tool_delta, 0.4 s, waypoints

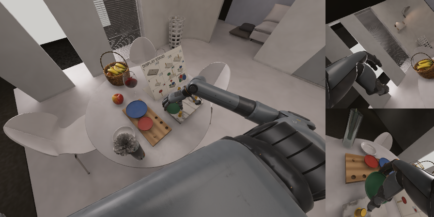R 63 564 393, -5 100 1, -100 -5 -1, 88, tips 17 -11 123, 28 93 125, 6 94 125, -16 87 121. L -561 211 294, -17 79 59, 14 61 -78, 60, tips 17 -9 124, 27 -85 125, 6 -85 125, -16 -85 121. Base. Head -24 55. Camera 1449, 0 82 57, 100 0 0

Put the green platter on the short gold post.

R463465484501499513485t500512503i500495500m500491500r500500500 L500500500500500500501t500500500i500500500m500500500r500500500 B500500500
